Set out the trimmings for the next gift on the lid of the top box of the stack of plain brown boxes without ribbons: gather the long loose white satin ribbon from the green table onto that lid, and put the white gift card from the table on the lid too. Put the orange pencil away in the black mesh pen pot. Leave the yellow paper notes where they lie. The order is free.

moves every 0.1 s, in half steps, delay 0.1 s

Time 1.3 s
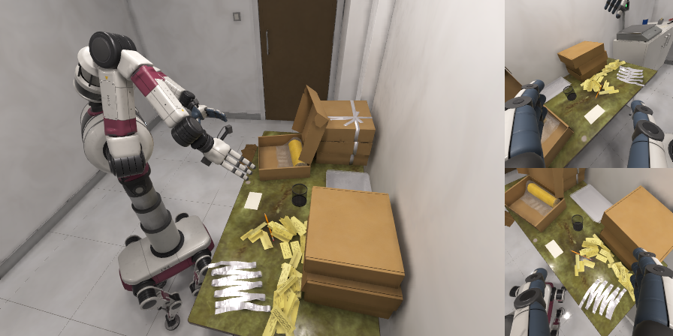C539 R471646436551581528563488423126t500425645i523574647m500574647r477574647e393547455 L433666542562534429421528445126t500576645i523426647m500426647r477426647e334608614

hold
R502502501
R507510504502500501500
R516526508505498503500
R525544513508498502500e564508480
R535562515512500504500e586516476
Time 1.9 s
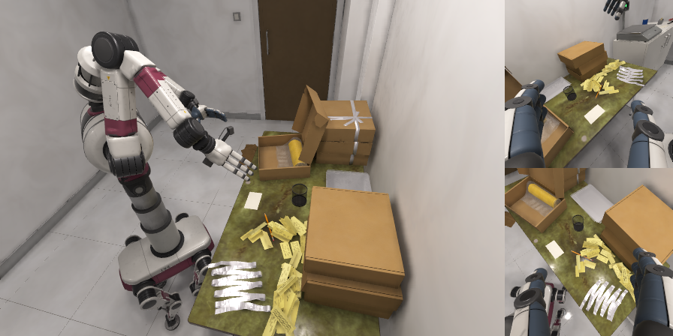C539 R474650437550581531563490423126t500425645i523574647m500574647r477574647e400548452 L433665542562534429421528445126t500576645i523426647m500426647r477426647e334608614

R540580513513502504500
R541598507514508503500
R538616495513514502500e631556449
R534632481511520505500e635574436
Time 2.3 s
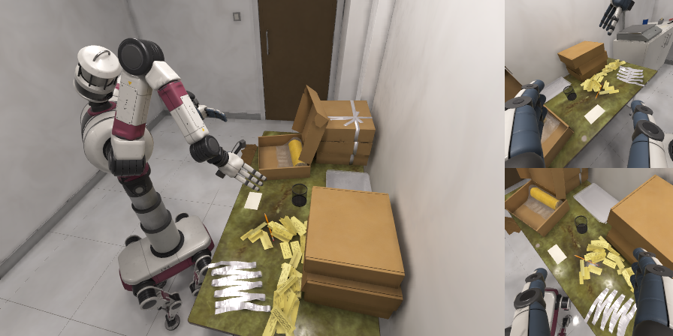C539 R482668439549579537561499421126t500425645i523574647m500574647r477574647e425556444 L433666542562534429421528445126t500576645i523426647m500426647r477426647e334608614

R523646462505526507500e631594427
R507658441501532507500e621610424
R486662421493536510500e606622419
R465658404487540512500e586624413
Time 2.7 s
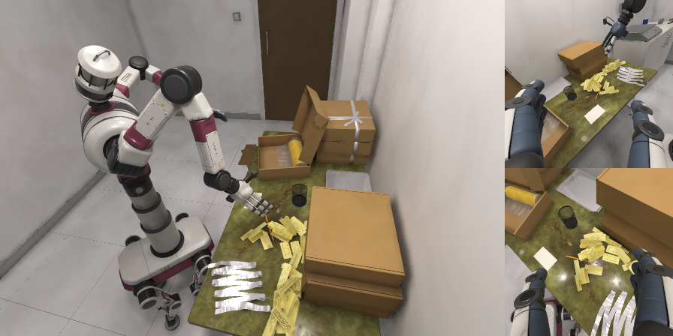C539 R486700430551581529544505410126t500425645i523574647m500574647r477574647e451579428 L433666542562534429421528445126t500576645i523426647m500426647r477426647e334608614

R445648392483542516500e562622412
R430634386479540519500e542616416
R419614390477536520500e525602423
R416592400478532518500e512588432
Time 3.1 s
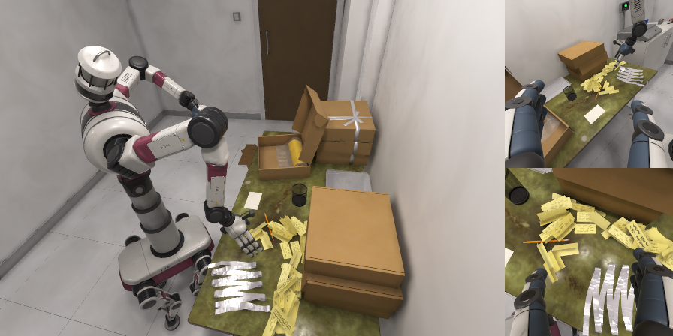C539 R474730407546589504516496401126t500425645i523574647m500574647r477574647e461603410 L433665542562534429421528445126t500576645i523426647m500426647r477426647e334608614

R421570416480528517500e502568443
R436548436486522515500e497546456
R456530458490514511500e497530474
R479514478e499514488
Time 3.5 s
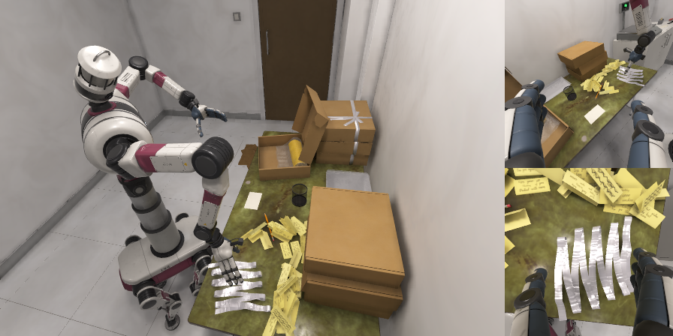C539 R459744390535592485499484401126t500425645i523574647m500574647r477574647e461614399 L433665542562534429421528445126t500576645i523426647m500426647r477426647e334608614

R494504495e501502498
Re501500503
hold
hold
